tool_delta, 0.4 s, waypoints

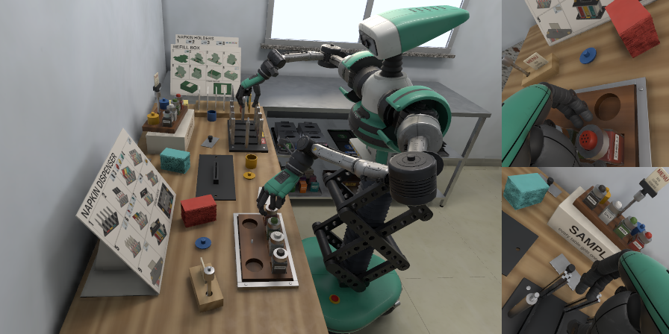R 26 550 1388, 0 100 0, -100 0 -7, 30, tips 15 24 124, 24 69 126, 6 69 125, -10 40 66, -22 39 59. L 111 669 837, 0 100 1, 82 -1 57, 48, tips 15 -15 125, 24 -78 125, 6 -78 125, -10 -40 66, -22 -39 60. Base. Camera 751, 4 53 85, 100 -7 0

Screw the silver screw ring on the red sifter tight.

R499500500500500500501t500500500r500499500l501500500 L500501501501500398494t500496500i500503500m500503500r500500499l500500500 B500500500
